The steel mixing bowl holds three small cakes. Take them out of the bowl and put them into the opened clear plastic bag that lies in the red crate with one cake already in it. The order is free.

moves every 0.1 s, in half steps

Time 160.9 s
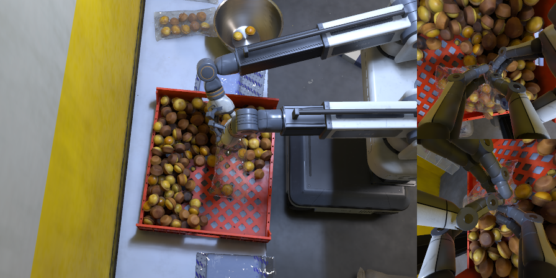C571 R518884386534565432417555510032t500476645i512525646m488526646e522842432 L510881380475596510530497595000t500503646i512496648m488495648e550822375

R494526515486500493500 L495524518486500493500
R495522513487500495500 L494520515488500494500
R495508518492500498500 L497510510
R493494521 L500502504496500500500
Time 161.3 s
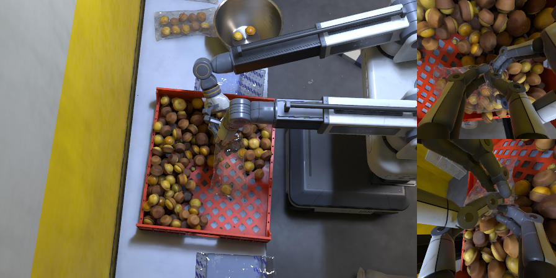C571 R516888389537557427419558505032t500476645i512525646m488526646e519850438 L508885383479598502530504595000t500503646i512496648m488495648e546825381

R493484521
R492482520 L504498500500500500500
R491482522t500498500 L503496499
R492484523
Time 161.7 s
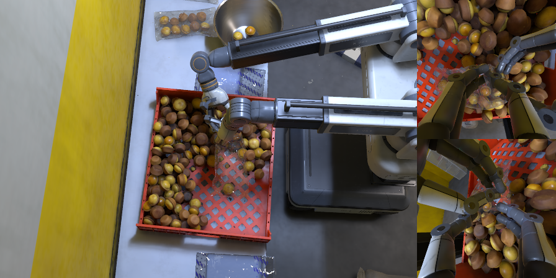C571 R514886393537557427419558505032t500476645i512525646m488526646e517847442 L509885383479598501530505595000t500503646i512496648m488495648e547825381

R492484523 L502496501
R492484520
R493484519
R493486517
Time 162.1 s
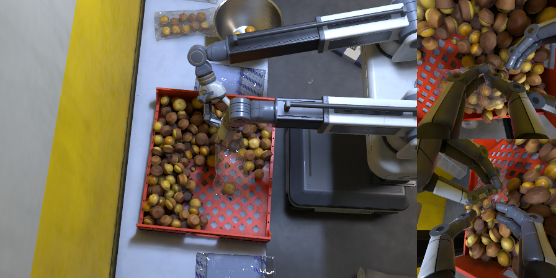C571 R512883398537557427419558505034t500474646i512525646m488526646e515845445 L509885383479598501530505595000t500503646i512496648m488495648e547825381

R496490512
R499494506
hold
R502496501
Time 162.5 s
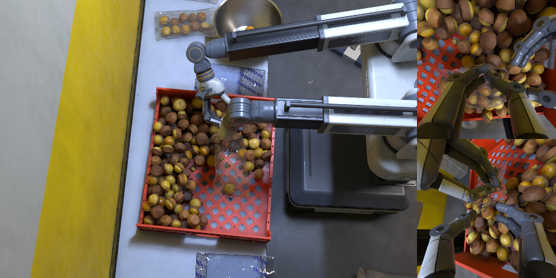C571 R511882400537557427419558505034t500474646i512525646m488526646e514844447 L509885383479598501530505595000t500503646i512496648m488495648e547825381

hold
hold
hold
hold
